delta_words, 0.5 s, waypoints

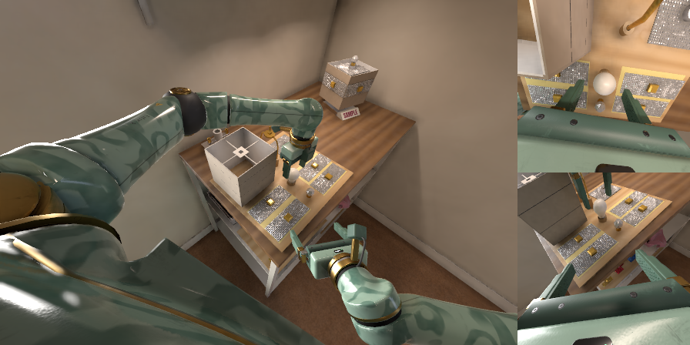R 148 472 189, -14 57 81, 99 0 17, 110. L 120 481 410, -1 100 0, 77 1 63, 69. Base. Camera 570, 0 77 63, 100 0 0

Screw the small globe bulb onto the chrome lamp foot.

R right 0 L down 34 away 1 tipaway 0 B500500500
